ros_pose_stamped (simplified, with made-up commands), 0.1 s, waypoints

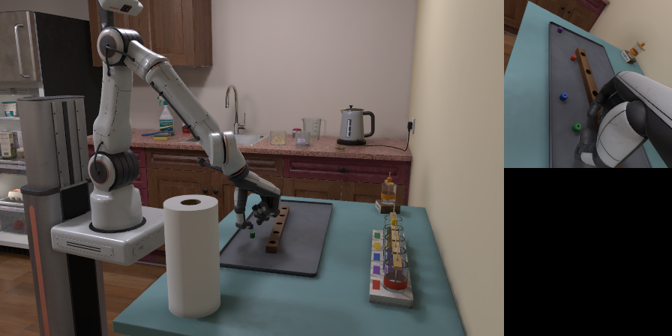R 476 113 38, 1 0 -100, 40 91 0, 11, tips 24 43 155, 25 90 156, 9 61 105, -14 57 94, -30 56 84. Base. Camera 938 -971 486, -39 89 -22, 92 40 0
pose: {position: {x: 0.4761, y: 0.1130, z: 0.0385}, orientation: {x: 0.207, y: 0.978, z: -0.001, w: 0.005}}
gripper: {position: 0.0108}
thumb: {thumb_x: 0.0243, thumb_y: 0.0435, thumb_z: 0.1547}
index: {index_x: 0.0247, index_y: 0.0898, index_z: 0.1564}
middle: {middle_x: 0.0093, middle_y: 0.0615, middle_z: 0.1048}
ring: {ring_x: -0.0138, ring_y: 0.0572, ring_z: 0.0938}
little: {little_x: -0.0301, little_y: 0.0557, little_z: 0.0844}
base: {forward: 0.0000, left: 0.0000, turn_left: 0.000}

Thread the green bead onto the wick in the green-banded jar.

pose: {position: {x: 0.4716, y: 0.1152, z: 0.0112}, orientation: {x: 0.207, y: 0.978, z: 0.000, w: 0.003}}
thumb: {thumb_x: 0.0244, thumb_y: 0.0426, thumb_z: 0.1547}
index: {index_x: 0.0246, index_y: 0.0894, index_z: 0.1572}
middle: {middle_x: 0.0092, middle_y: 0.0617, middle_z: 0.1042}
ring: {ring_x: -0.0146, ring_y: 0.0572, ring_z: 0.0930}
little: {little_x: -0.0297, little_y: 0.0558, little_z: 0.0846}
base: {forward: 0.0005, left: -0.0005, turn_left: 0.000}
